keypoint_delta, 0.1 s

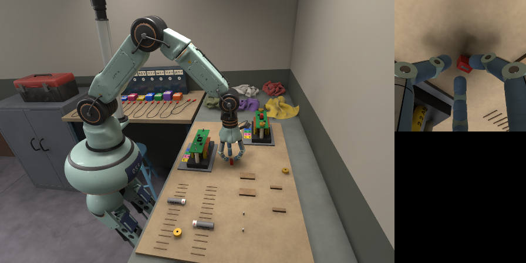R 91 557 741, 1 100 0, 2 0 -100, 26, tips 0 -21 147, 19 11 146, -18 10 146. Base. Camera 1455, -5 50 87, 100 9 0

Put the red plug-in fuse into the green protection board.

R501512498501501495501501504t500500500i499500500m501500500 B500500500
